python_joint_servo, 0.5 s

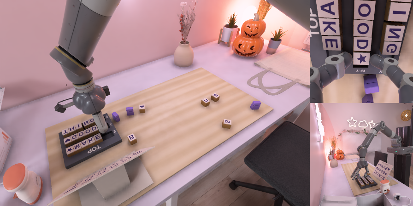R joints -8 56 7 78 -24 51 13, 708 140 51, 4 -1 -100, 99 -12 4, 29, tips 0 -27 176, 30 109 169, 0 25 178, -30 109 169. Torso joints 765. Base. Camera 244 214 510, 61 -44 -66, -62 -78 -5
arm.servo_j([-0.137, 0.984, 0.130, 1.362, -0.412, 0.897, 0.218])
arm.gripper.move(0.029)
arm.move_thumb(0.000, -0.027, 0.176)
arm.move_index(0.030, 0.109, 0.169)
arm.move_middle(0.000, 0.025, 0.178)
arm.move_ring(-0.030, 0.109, 0.169)
torso.move(0.765)
base.move(0.000, 0.000, 0.000)

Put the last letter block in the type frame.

arm.servo_j([-0.129, 0.947, 0.124, 1.401, -0.402, 0.893, 0.237])
arm.gripper.move(0.033)
arm.move_thumb(0.000, -0.029, 0.176)
arm.move_index(0.030, 0.122, 0.159)
arm.move_middle(0.000, 0.027, 0.178)
arm.move_ring(-0.030, 0.123, 0.159)
